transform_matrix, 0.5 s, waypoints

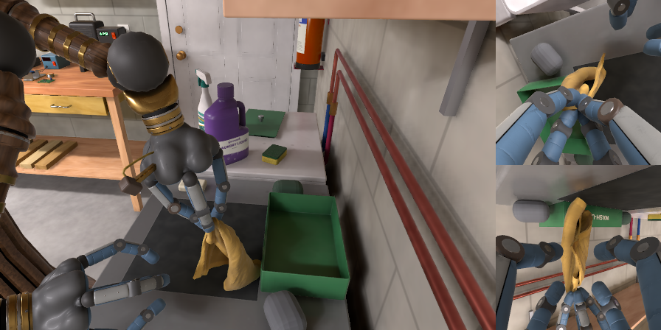R 744 -140 131, 67 69 -27, -38 63 68, 60, tips 0 -40 179, 40 0 179, 0 40 179, -40 0 179. L 826 -57 231, 29 -1 -96, -78 -57 -24, 0, tips 0 7 180, 13 3 181, -1 -12 181, -10 -2 182. Base. Camera 1006 -459 610, -21 82 -52, 97 25 0
right matrix: -0.638 -0.376 0.673 0.744 0.355 0.632 0.689 -0.140 -0.684 0.678 -0.270 0.131; gripper: 0.060; thumb: 0.000 -0.040 0.179; index: 0.040 0.000 0.179; middle: 0.000 0.040 0.179; ring: -0.040 0.000 0.179
left matrix: 0.547 -0.784 0.294 0.826 -0.818 -0.575 -0.010 -0.057 0.176 -0.235 -0.956 0.231; gripper: 0.000; thumb: 0.000 0.007 0.180; index: 0.013 0.003 0.181; middle: -0.001 -0.012 0.181; ring: -0.010 -0.002 0.182
base: 0.000 0.000 0.000

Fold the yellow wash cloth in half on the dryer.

right matrix: -0.678 -0.444 0.586 0.756 0.283 0.578 0.765 -0.146 -0.679 0.684 -0.266 0.128; gripper: 0.052; thumb: 0.000 -0.034 0.178; index: 0.034 0.000 0.177; middle: 0.000 0.033 0.177; ring: -0.033 0.000 0.178
left matrix: 0.547 -0.784 0.295 0.825 -0.818 -0.575 -0.011 -0.057 0.178 -0.235 -0.955 0.232; thumb: 0.000 -0.024 0.159; index: -0.031 0.000 0.147; middle: 0.000 0.031 0.147; ring: 0.036 0.000 0.147
